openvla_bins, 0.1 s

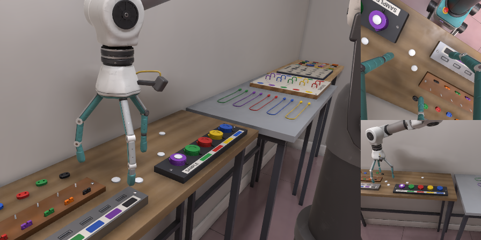R -127 84 634, -6 93 35, -55 27 -79, 143, tips 0 -77 200, 68 39 200, -68 40 200. Base. Camera 374, 6 -93 -35

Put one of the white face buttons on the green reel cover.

127 127 129 128 128 128 182 128 132 128 126 127 128 130 127 128 128 128 128
